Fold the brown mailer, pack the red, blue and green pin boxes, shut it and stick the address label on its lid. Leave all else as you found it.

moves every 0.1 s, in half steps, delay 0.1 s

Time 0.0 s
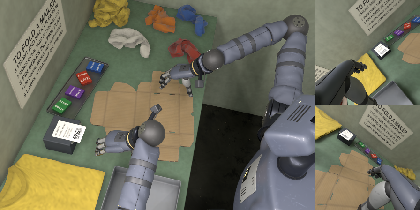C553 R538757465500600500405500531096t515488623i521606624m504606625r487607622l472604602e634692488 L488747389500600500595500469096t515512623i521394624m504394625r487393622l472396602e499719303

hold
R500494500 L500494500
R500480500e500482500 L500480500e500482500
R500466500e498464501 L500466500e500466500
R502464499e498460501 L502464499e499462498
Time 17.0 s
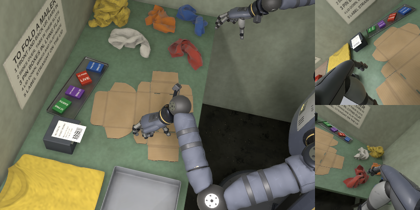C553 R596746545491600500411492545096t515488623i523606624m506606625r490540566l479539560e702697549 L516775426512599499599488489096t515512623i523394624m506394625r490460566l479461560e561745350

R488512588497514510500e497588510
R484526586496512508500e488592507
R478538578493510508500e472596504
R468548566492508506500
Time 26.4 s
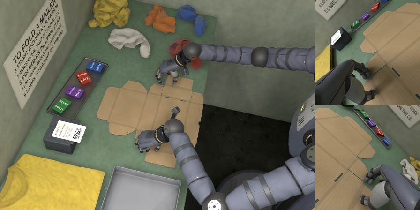C553 R536806516511599499402511514035t515521624i523572626m506572625r490540567l479539560e632762521 L516806427511599496595488471037t515479624i524427625m506428625r490460567l479461559e566754348

R537502479499510498500 L504502499500514500500
R537502479499510498500 L504502499502514499500
R537502479499510498500i502501500 L503502500502514499500i502500500
R536502477497510500500 L503502500500514500500
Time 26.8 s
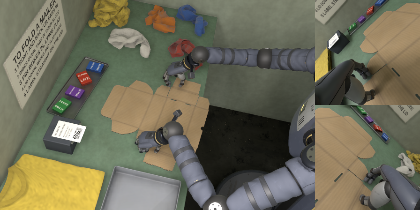C553 R544806513511599498403511523035t515521624i524571625m506572625r490540567l479539560e639765523 L516806426511599495592488462037t515479624i524426625m506428625r490460567l479461559e567753345

R534502478497510500500i502502500 L504502502500514500500
R531502481499510498500 L504502502502512499500i502501501
R522502486 L504502502502510499500
R511502491499502498500 L501502502
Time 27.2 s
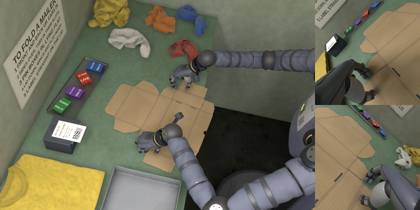C553 R551806510511599497406512531036t515521624i524572625m506572625r490540567l479539560e645768524 L516806425510599495589489455036t515479624i524427626m506428625r490460567l479461559e567753344

R501498502 L494498499i501500500
R494492512i501501500 L486492495
R490486516 L482486496
R490484513i498500500 L483484498i499500499
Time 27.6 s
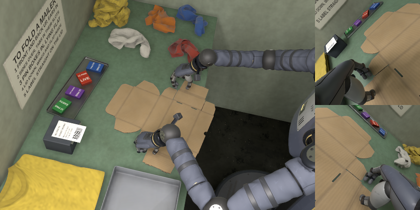C553 R551805511512599497406512531036t515521624i526573625m506572625r490540567l479539560e645768524 L514805424510599495588489453036t515479624i525428626m506428625r490460567l479461559e567752343

R495488507i498499500 L490488500
Li499500500
hold
hold
R499490493500490503500
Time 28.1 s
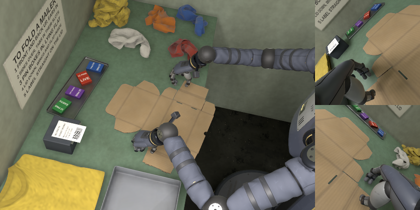C553 R550803512512599497406512531036t515521624i524572625m506572625r490540567l479539560e644767525 L512803424510599495588488453036t515479624i524428625m506428625r490460567l479461559e566751344

R500480484500478503500
R500476474500470503500
R500480464498466501500
R498484458498466501500
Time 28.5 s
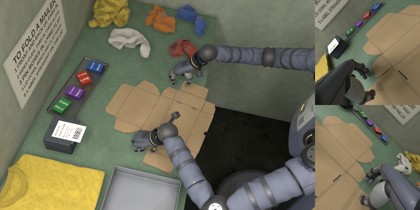C553 R550799509511599498402511518036t515521624i524572625m506572625r490540567l479539560e644766526 L512803424510599495588488453036t515479624i524428626m506428625r490460567l479461559e566751344

R497488457500466503500
R498492456500464503500
R498494456500464503500
R499496457498466501500
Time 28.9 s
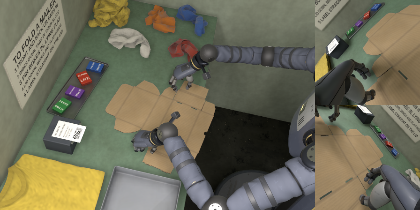C553 R549797500509600500401509491036t515521624i524572625m506572625r490540567l479539560e643765526 L512803424510599495588488453036t515479624i524428626m506428625r490460567l479461559e566751344

R499498457498466501500
R498498456498466504500
R498500456498466504500
R498502456498466501500
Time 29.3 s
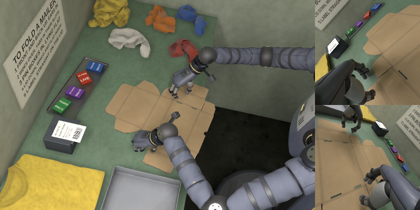C553 R549796491507600502407507465036t515521624i524572625m506572625r490540567l479539560e640764525 L512803424510599495588488453036t515479624i524428626m506428625r490460567l479461559e566751344

R499504457498466501500
R499506457500466503500
R498508458500466503500
R498512458498466501500
